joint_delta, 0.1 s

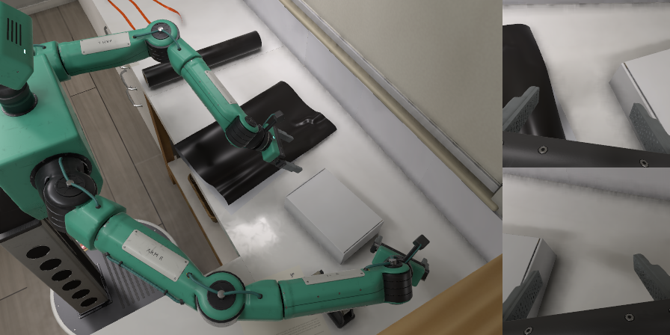R joints 74 62 -71 44 -58 59 -61, 750 -664 111, 65 37 -67, 49 -87 -1, 110. L joints 92 -11 -106 72 -133 60 83, 682 -249 99, 70 -25 -67, -33 -94 0, 110. Torso joints 660. Camera 200 -874 1134, 27 51 -82, 87 -49 -1

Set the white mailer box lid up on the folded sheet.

R483499504501507489491500 L490495495492491495504500
